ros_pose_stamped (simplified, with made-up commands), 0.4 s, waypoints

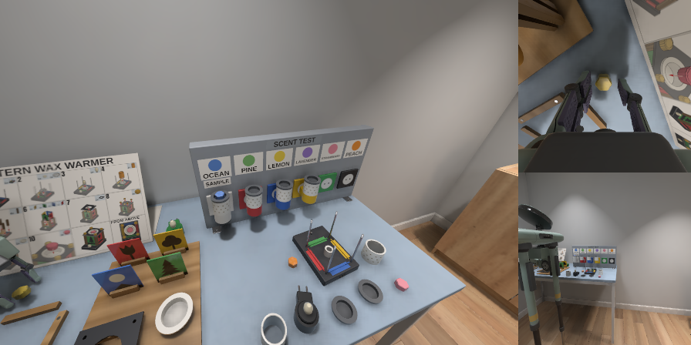R 647 481 29, 0 0 -100, 86 -52 0, 44. Base. Camera 242 -28 499, 82 -27 -51, -31 -95 0
pose: {position: {x: 0.6471, y: 0.4806, z: 0.0290}, orientation: {x: 0.871, y: 0.491, z: 0.000, w: 0.001}}
gripper: {position: 0.0444}
base: {forward: 0.0000, left: 0.0000, turn_left: 0.000}

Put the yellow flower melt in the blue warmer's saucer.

pose: {position: {x: 0.6469, y: 0.4811, z: 0.0288}, orientation: {x: 0.871, y: 0.491, z: 0.000, w: 0.001}}
gripper: {position: 0.0254}
base: {forward: -0.0001, left: 0.0000, turn_left: 0.000}
